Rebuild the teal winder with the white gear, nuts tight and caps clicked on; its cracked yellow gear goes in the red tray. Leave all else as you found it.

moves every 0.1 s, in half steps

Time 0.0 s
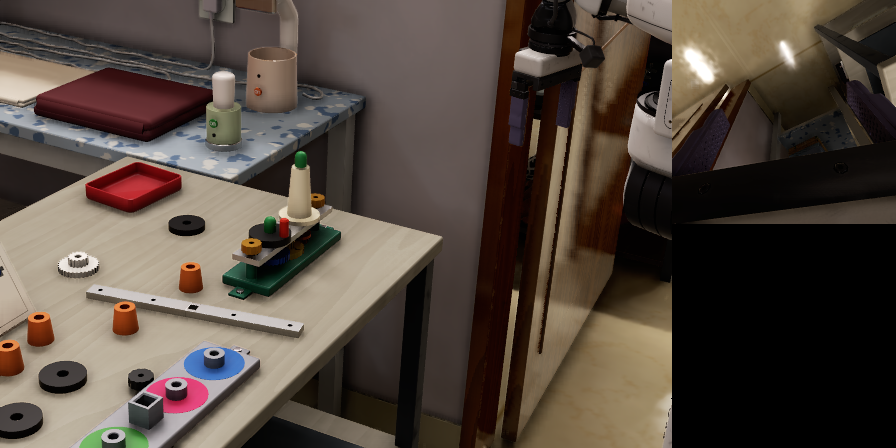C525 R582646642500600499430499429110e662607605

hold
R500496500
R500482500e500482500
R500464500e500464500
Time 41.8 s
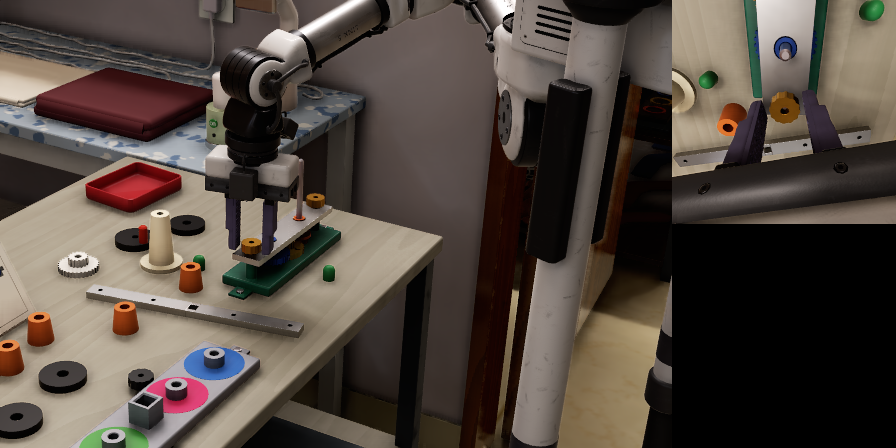C525 R477666579500600500597500475034e549582628

hold
hold
hold
hold
hold
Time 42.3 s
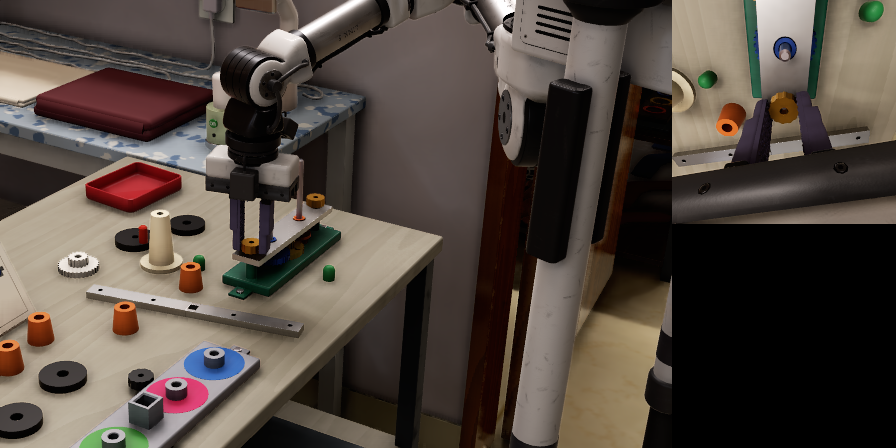C525 R478666579500600500597500475024e549582628

R500500500500476500500e500510502
R500500500500432500500
R500500500500398500500
R500500500500386500500
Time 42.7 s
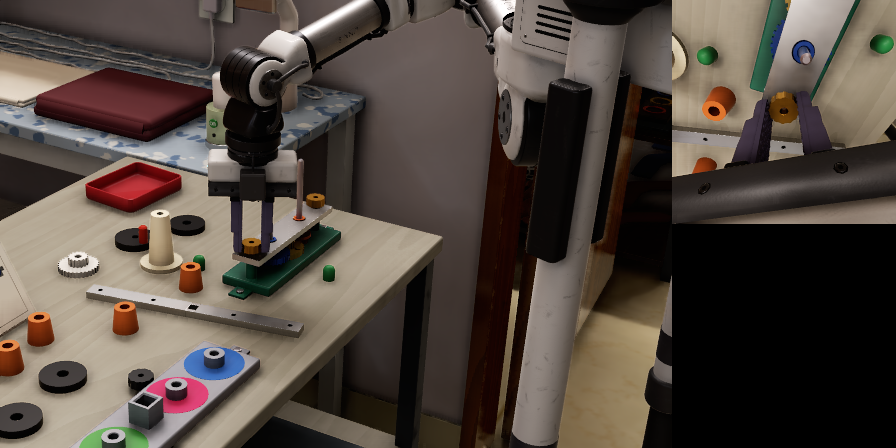C525 R478666579500600500599500517024e550584629

R500500500500384500500
R498500500500384500500
R498500500502384502500
R498500500502384502500
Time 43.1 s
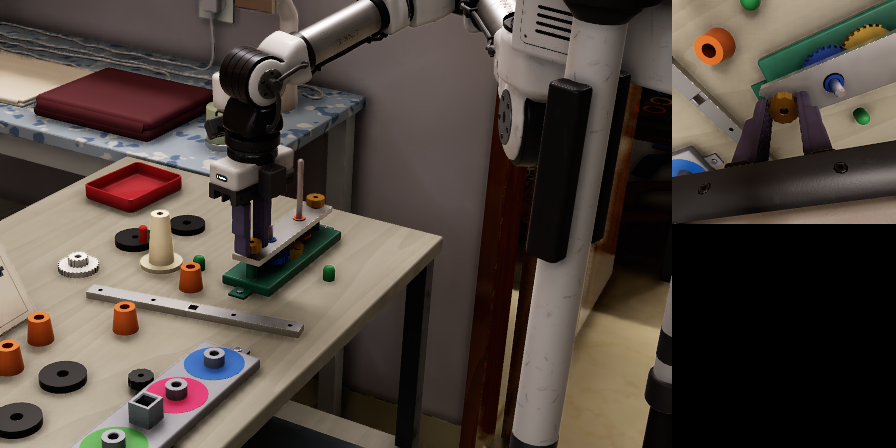C525 R478666579500600500554500584024e550586629

R500500500500384502500e502516502
R500500500500384500500
R498500500500384500500
R498500500500384502500
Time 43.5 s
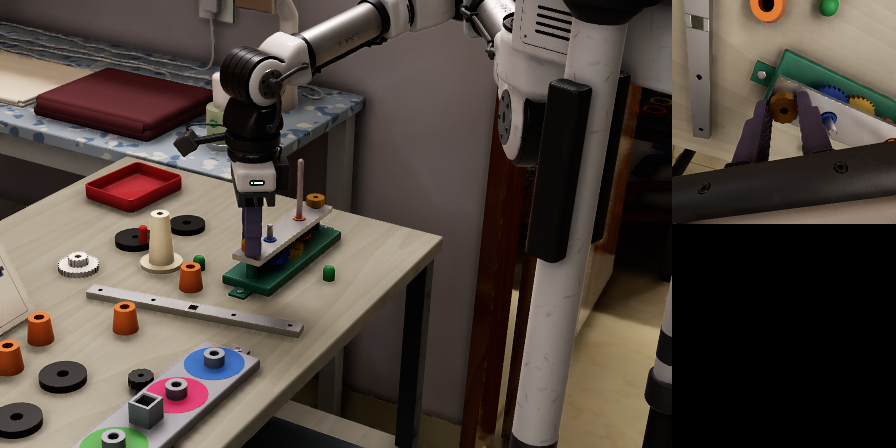C525 R478666579500600500474500597024e550588630

R498500500502384502500
R498500500502384502500
R498500500502384500500e502512504
R498500500500384502500
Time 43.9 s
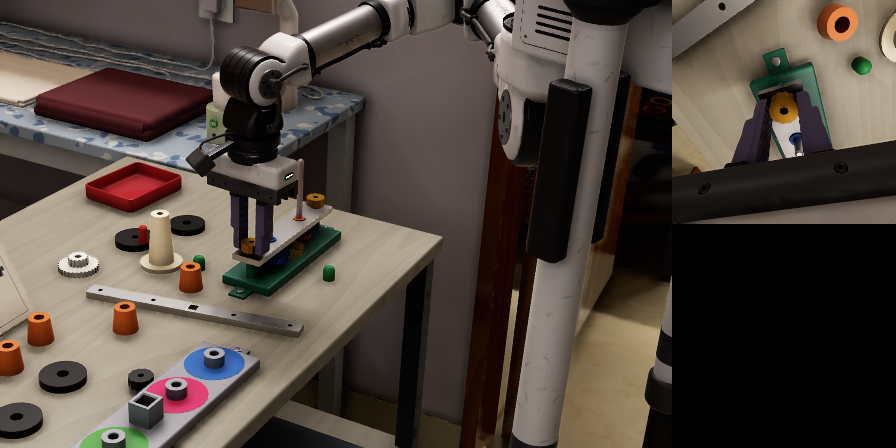C525 R478666579500600500411500546024e550590630

R498500500500384502500
R498500500502384502500
R498500500502384502500
R498500500500384502500
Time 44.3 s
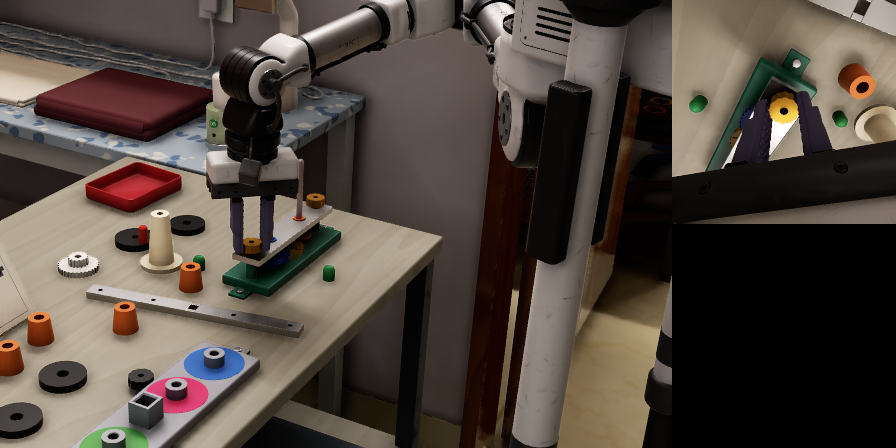C525 R478666579500600500406500465024e550591631

R498500500500384502500
R498500500500384502500
R498500500500384502500
R498500500500384502500
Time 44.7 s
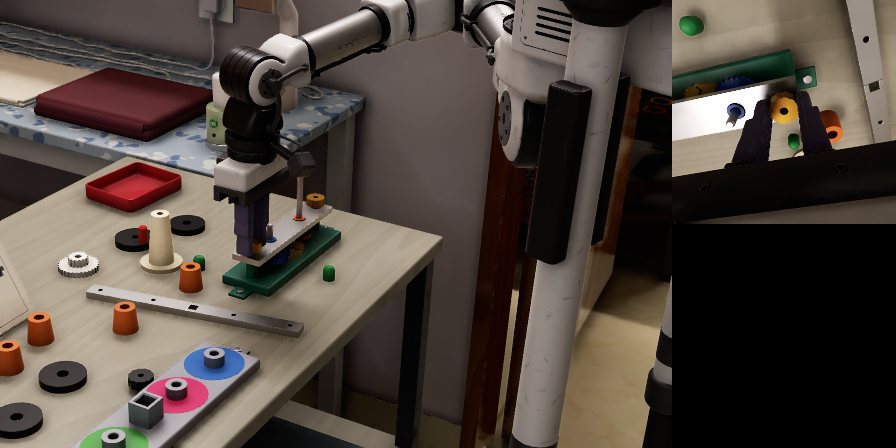C525 R478666579501600500454500411024e550592631

R498500500500384502500
R498500500500382502500
R498500500500408502500
R498500500500454502500
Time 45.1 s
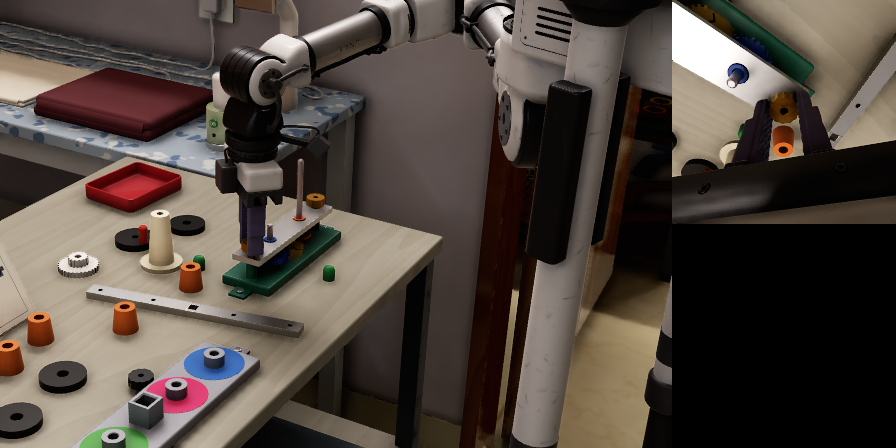C525 R478666579500600500534500406024e551593631

hold
R498500500500498500500
hold
hold
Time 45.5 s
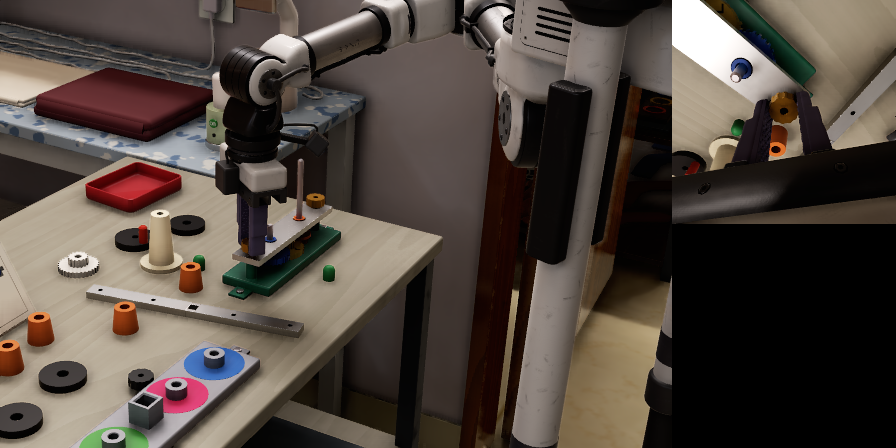C525 R478666579500600500545499411024e551593631

R498500500500502502510
hold
hold
hold
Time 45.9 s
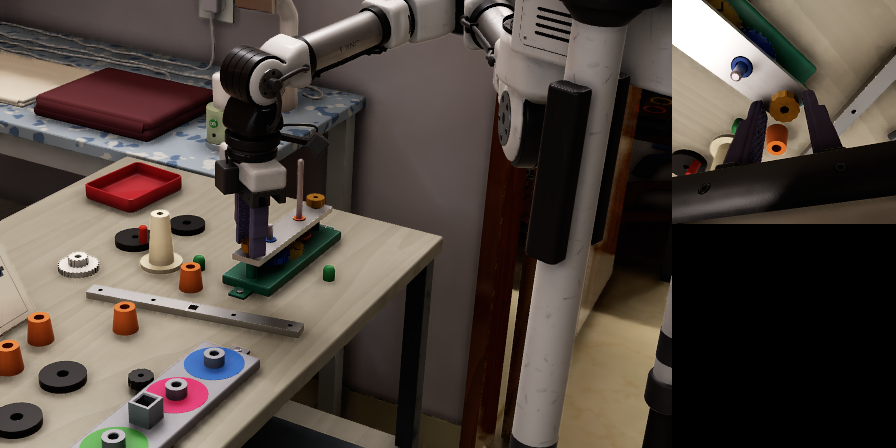C525 R477666579500600500544500410034e551593631

R500502500500526500500e498508500
R502502500500570500500
R500500500500602498500
R500500500498614498500
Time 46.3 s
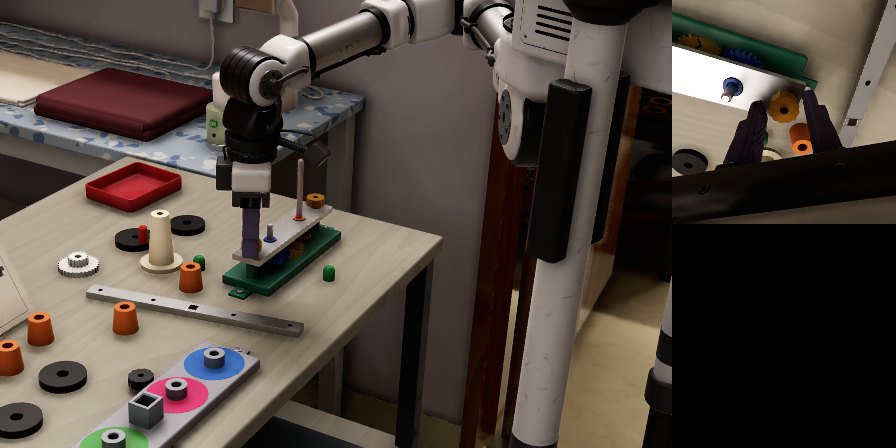C525 R478666579500600500504500400034e551594631

R500500500498616500500
R502500502500616500500
R500500500500616500500
R500500500498616500500
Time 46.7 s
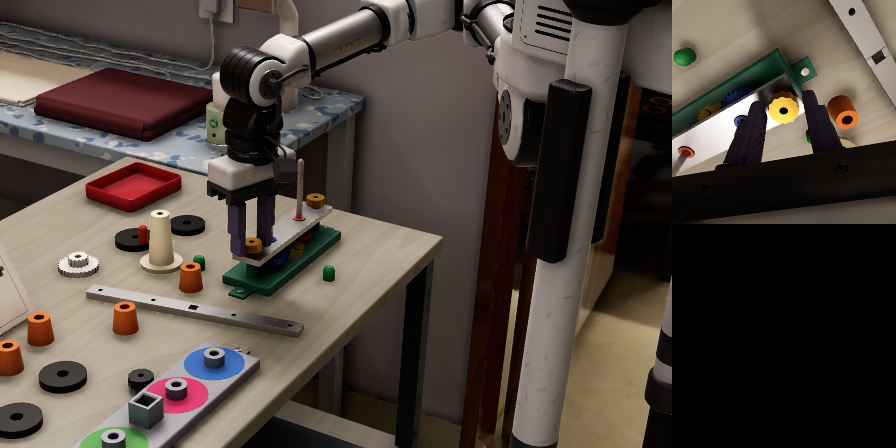C525 R478666579500600500422500438034e550592631

R500500500498616500500
R500500500500616500500
R500500500500616500500
R500500500498616500500
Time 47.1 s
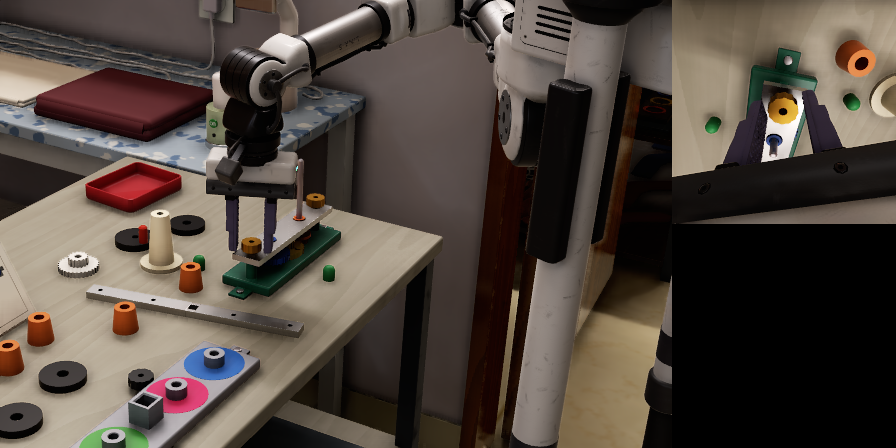C525 R478666579500600500400500506034e550590630

R500500500498616500500e498500498
R500500500500616500500
R500500500500616500500
R500500500498616500500
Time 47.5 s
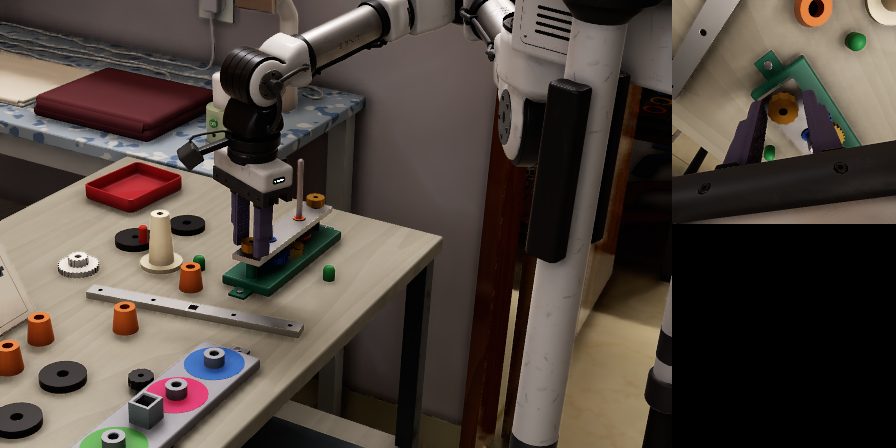C525 R478666579500600500446500584034e550589630

R500500500498616500500
R500500500500616498500
R500500500500616498500
R500500500500616500500
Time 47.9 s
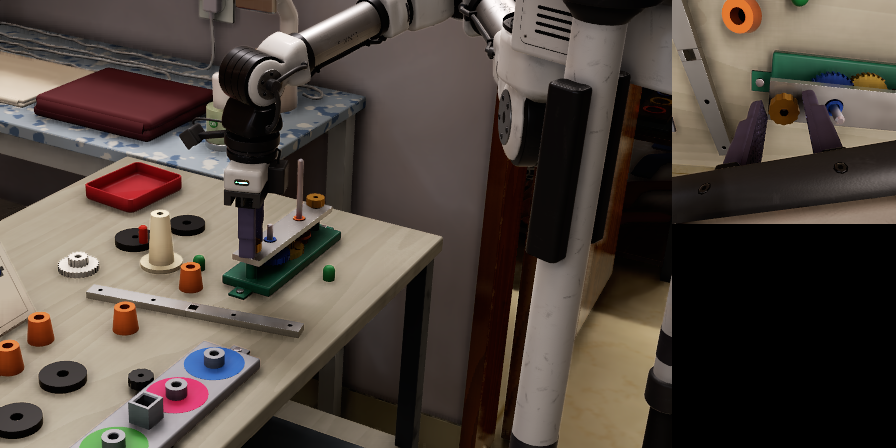C525 R478666579500600500516500599034e550587630

R500500500500616500500
R500500498498614500500
R500500500498616500500
R500500500500616500500e498496498
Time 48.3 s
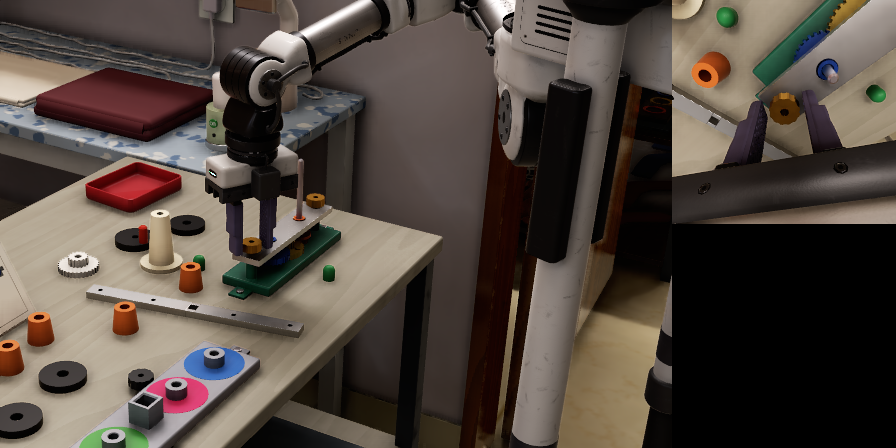C525 R478666579500600500589500546034e550585629

R500500500500616500500
R500500500500616500500
R500500500500590500500
R500500500500546500500
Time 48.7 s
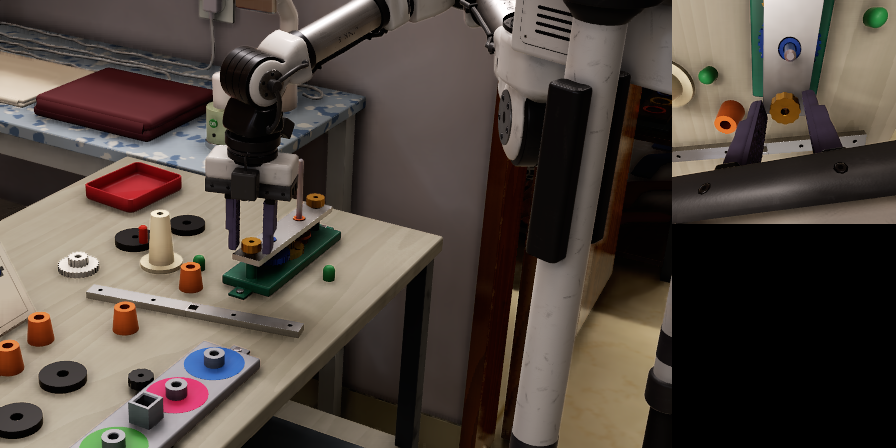C525 R477666579500600500597500477034e549583629

hold
R502500500
R502500500500500500466
R500500500
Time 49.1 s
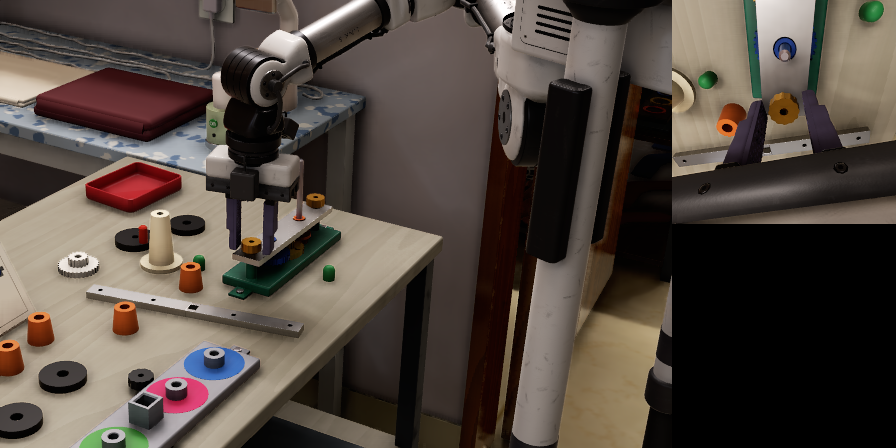C525 R478666579500600500597500475034e549583629

hold
hold
hold
hold
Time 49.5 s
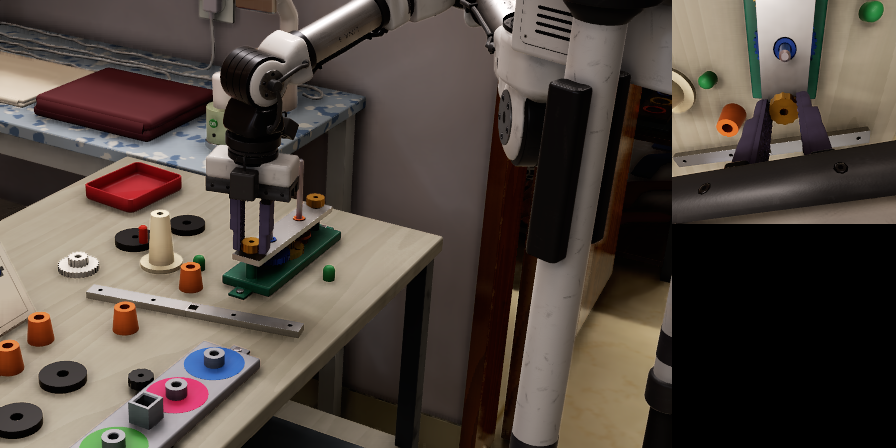C525 R478666579500600500597500475024e549583629

R500500500500474500500
R500500500500430500500
R500500500500398500500
R500500500500386500500
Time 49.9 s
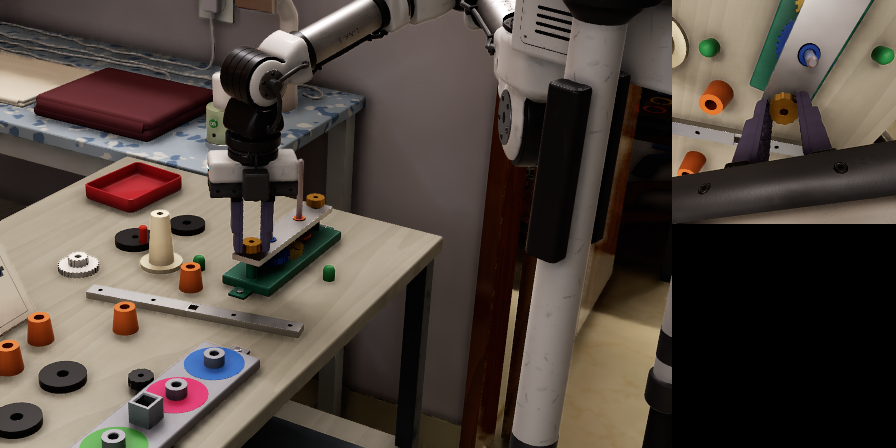C525 R478666579500600500599500517024e550584629

R500500500500384500500
R500500500500384500500
R500500500502384500500
R500500500502384502500
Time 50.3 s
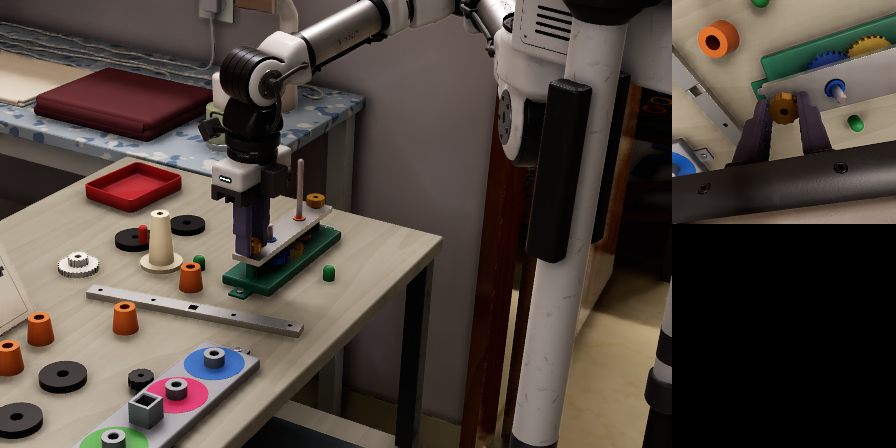C525 R478666579500600500545500589024e550586630

R500500500500384500500e502516504
R500500500500384500500
R500500500500384500500
R500500500500384502500
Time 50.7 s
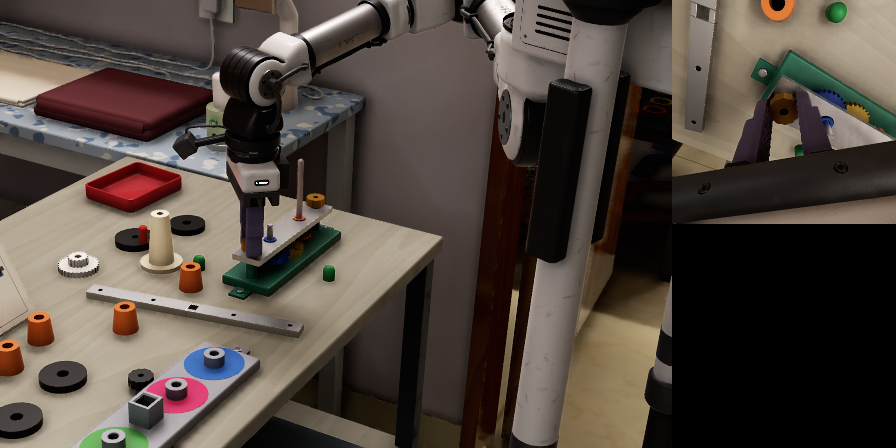C525 R478666579500600500464500593023e550588630

R500500500500384500500
R500500500502384500500
R500500500502384502500
R500500502502384502500
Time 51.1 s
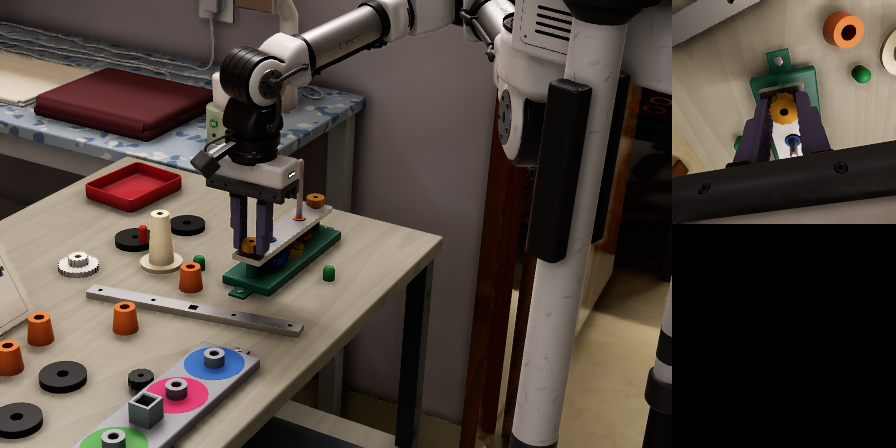C525 R478666579500600500407500536023e550590630

R498500502502384502500e502512502
R498500502502384502500
R498500502502384502500
R498500502502384502500
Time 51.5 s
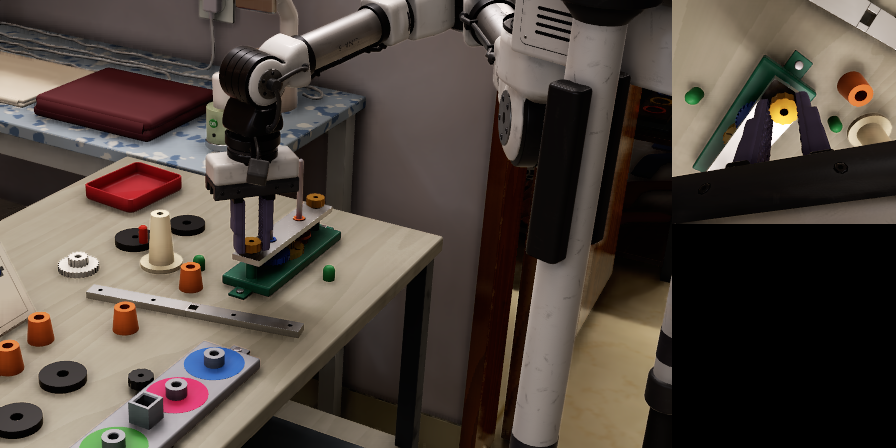C525 R478666579501600500411500455023e550592631

R498500502500384502500
R498500502500384502500
R498500502502384502500
R498500500500384502500
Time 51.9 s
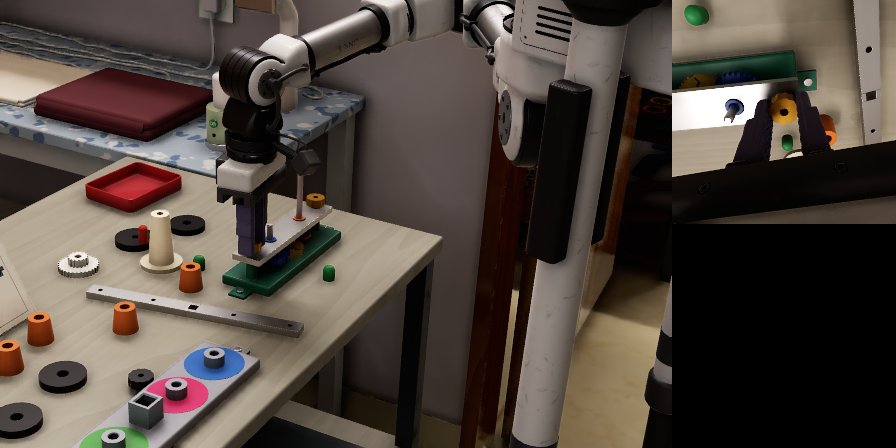C525 R478666579501600500473500404023e550592631

R498500500500384502500
R498500500500384502500e502512502
R498500500500408502500
R498500500500452502500
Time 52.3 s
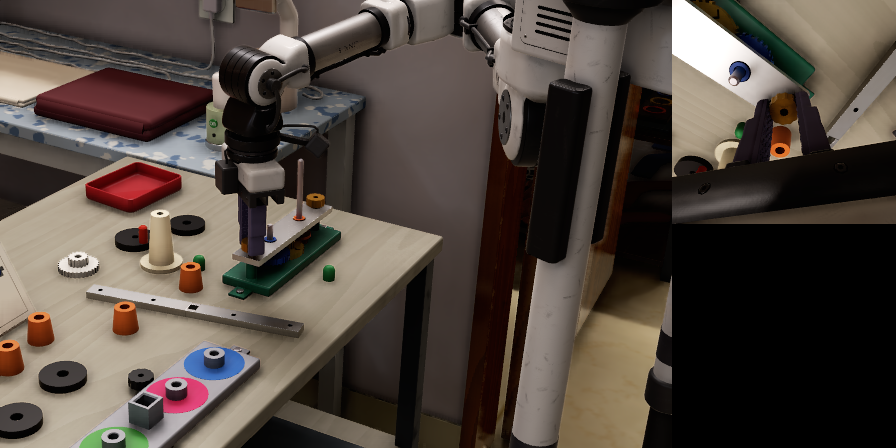C525 R478666579501600500543499410023e550594631

hold
hold
R498500500500502502511
hold
hold
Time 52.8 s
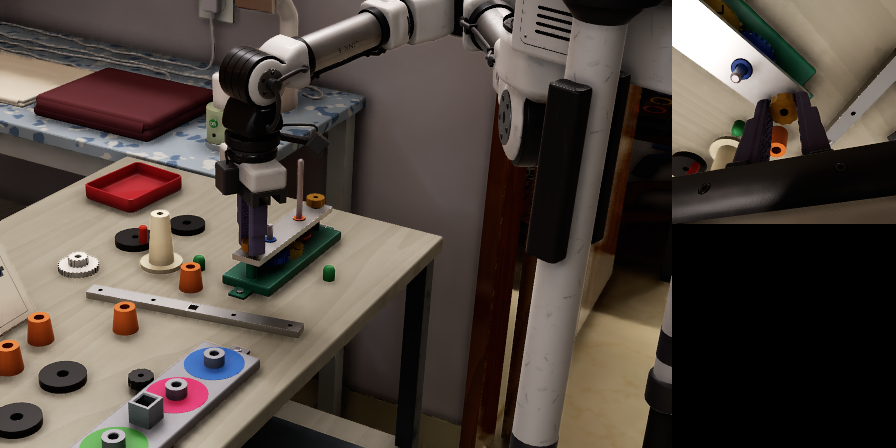C525 R478666579501600500544500410025e550594631

hold
hold
hold
R500500500500508500500
R500500500500546500500
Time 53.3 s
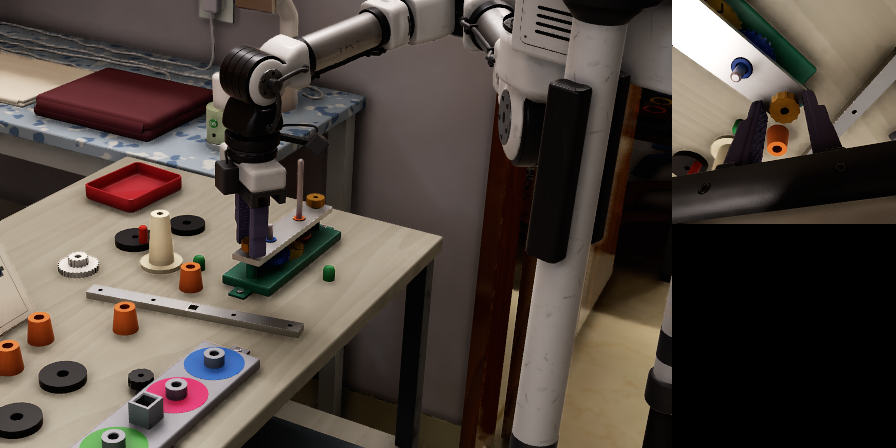C525 R478666579500600500542500409034e551594631

R500500500500588500500
R500500500498610500500
R500500500498616500500
R500502500500616500500
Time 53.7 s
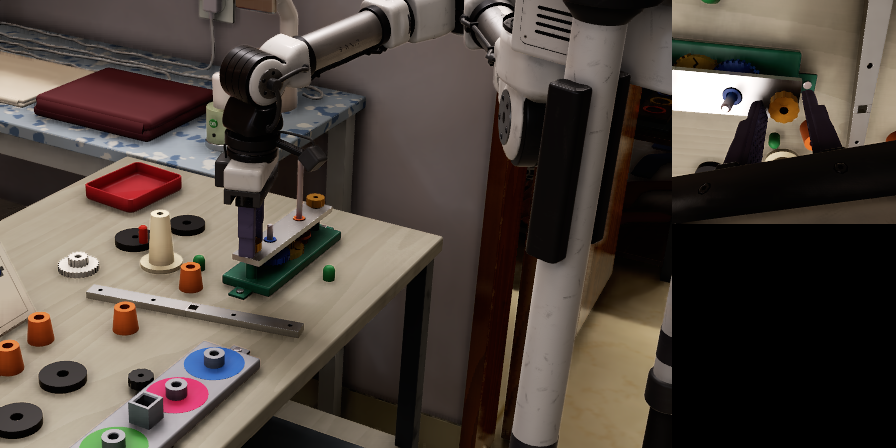C525 R478666579500600500473500404034e551593631

R500500500500616500500
R500500500498616500500
R500500500498616500500
R500500500500616500500e502500502
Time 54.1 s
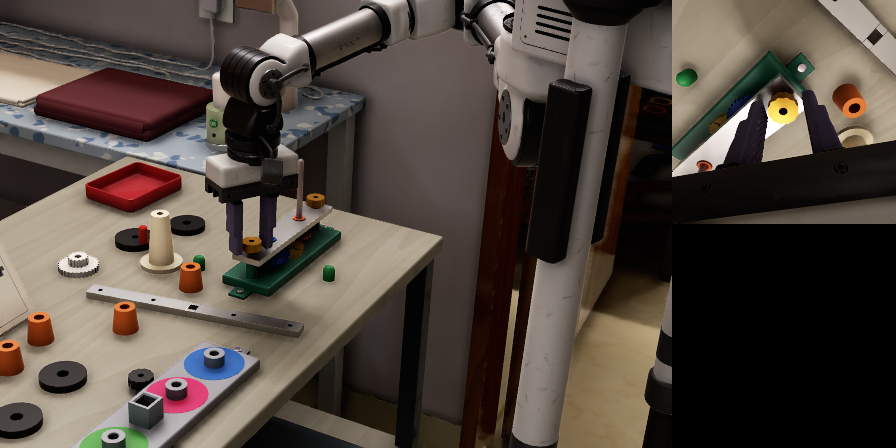C525 R478666579500600500411500455034e551591631

R500500500500616500500
R500500500498616500500
R500500500498616500500
R500500500500616500500
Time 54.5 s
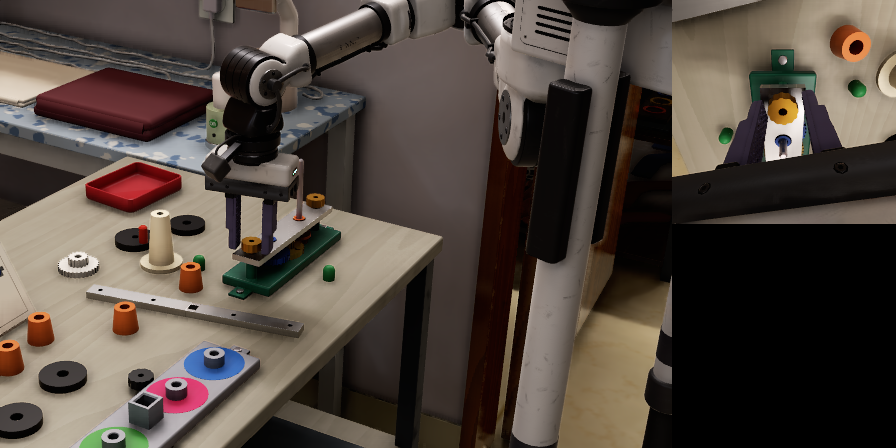C525 R478666579500600500404500526034e551591630

R500500500500616500500
R500500500498616500500
R500500500498616500500
R500500500498616500500
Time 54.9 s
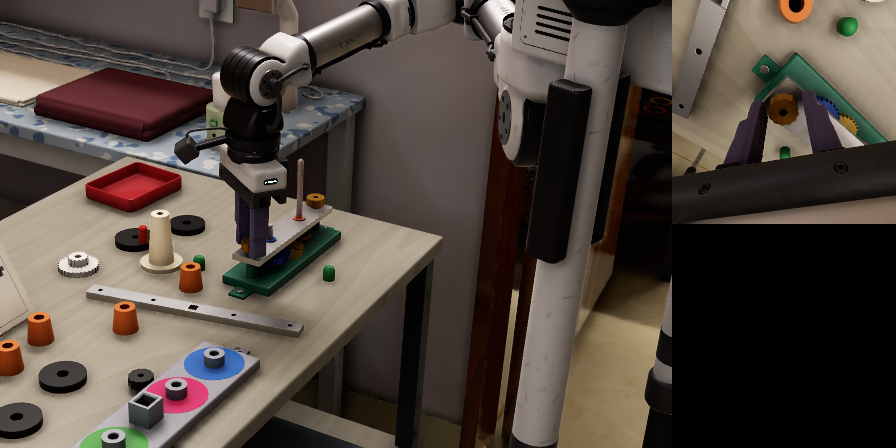C525 R478666579500600500455500589034e550589630

R500500500500616498500
R502500500500616498500
R500500500500616500500
R500500500500616500500
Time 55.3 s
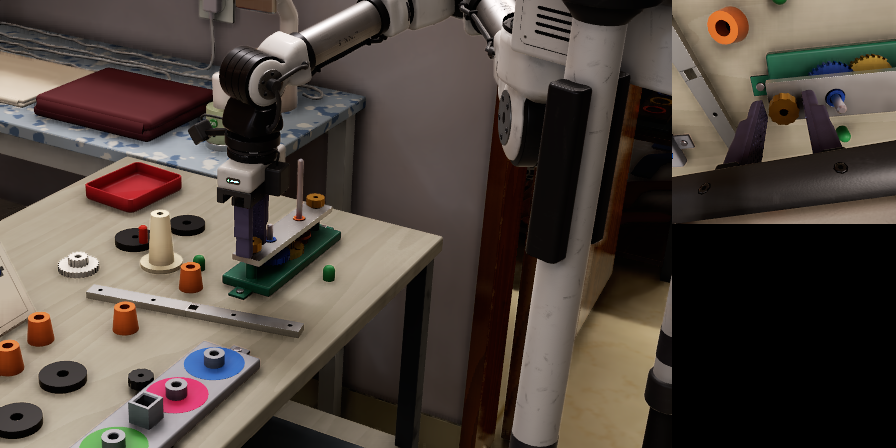C525 R478666579500600500545500589034e550586630

R500500500498616500500
R500500500498614500500e502498500
R500500500500614500500
R500500500500616500500
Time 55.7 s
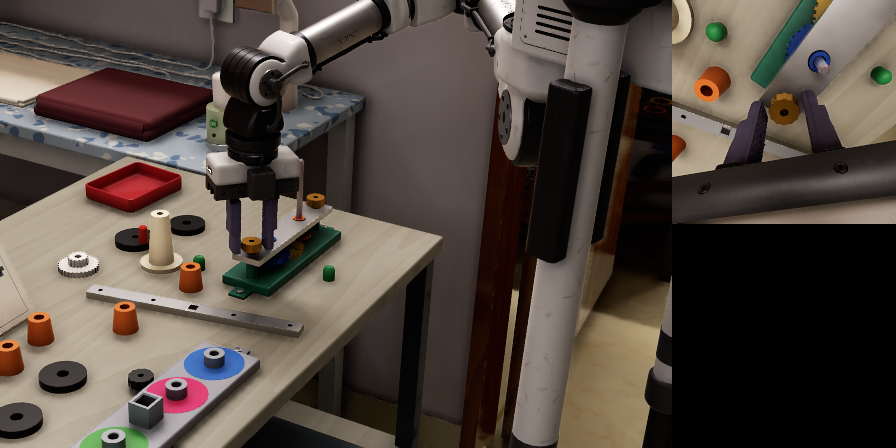C525 R478666579500600500596500527034e550585629

R500500498500610500500
R500500500500570500500
R500500500500526498500
hold
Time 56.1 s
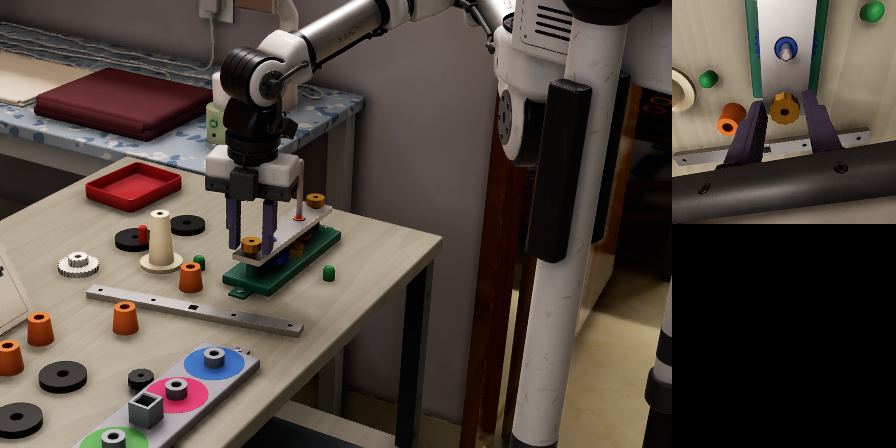C525 R478666579500600500597500475034e549583629

R500500500500500500466
hold
hold
hold
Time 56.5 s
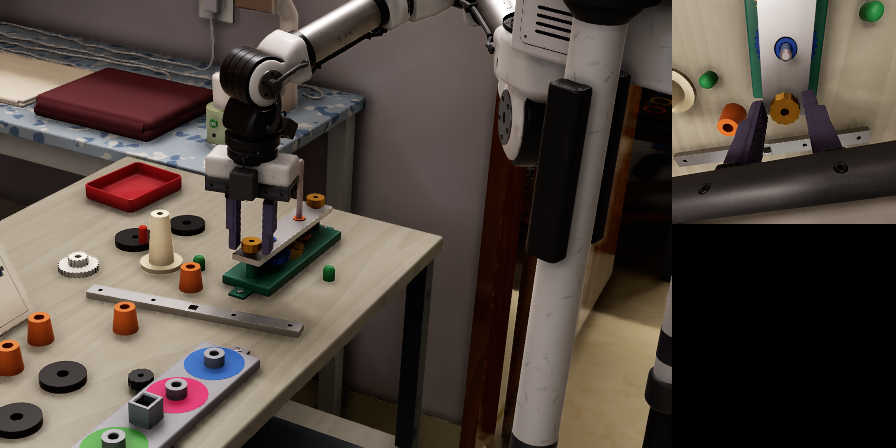C525 R477666579500600500597500475034e549583629

hold
hold
hold
R500498500
R500496500500492500500
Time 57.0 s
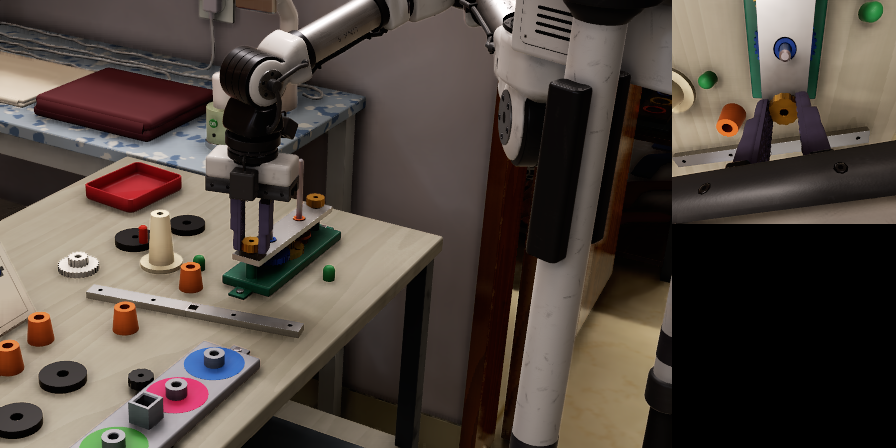C525 R478666579500600500597500475023e549583629

R500494500500454500500
R500494500500412500500
R500494500500390500500
R500494500500384500500
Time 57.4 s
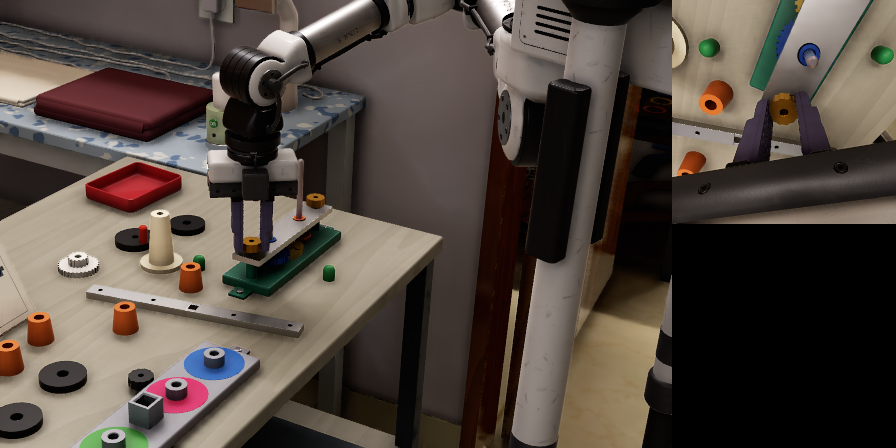C525 R478666579500600500596500527023e550584629

R500494500500384500500
R500494500500384502500
R500494500500384502500e502516502
R500494500500384500500
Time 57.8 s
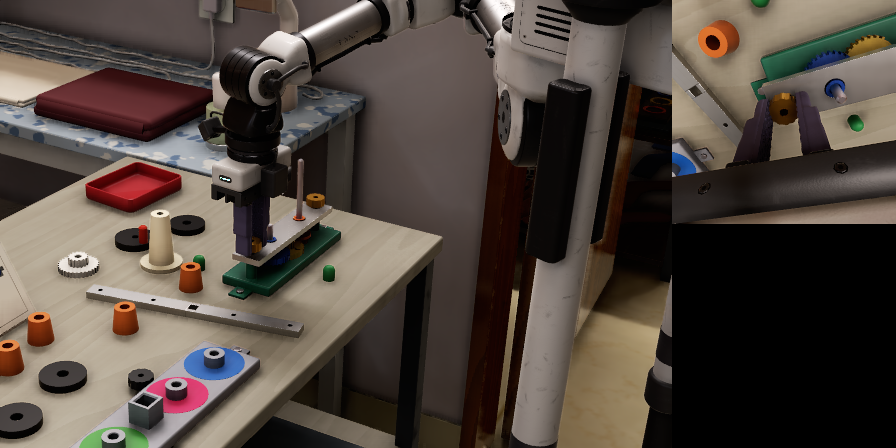C525 R478666579500600500545500589023e550587630

R500494500500384502500
R500494500502384502500
R500494500502384502500
R500494500500384502500
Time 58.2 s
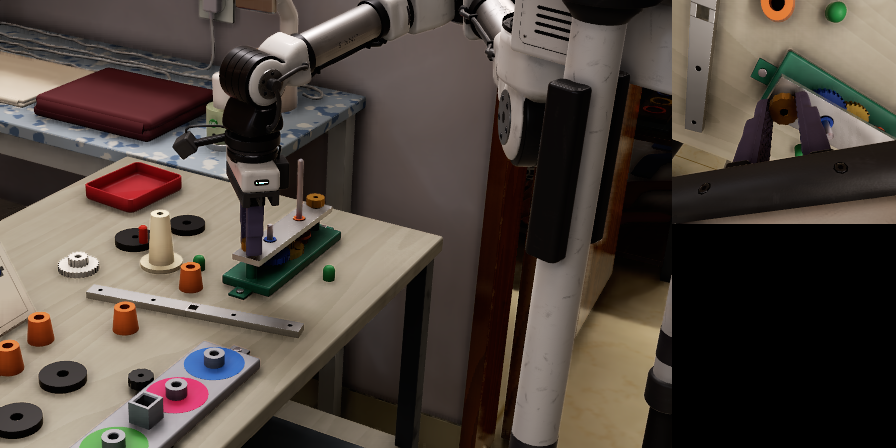C525 R478666579500600500464500593023e550589630

R500494500500384502500
R500494500502384502500
R498494502502384502500e502512502
R498494502500384502500
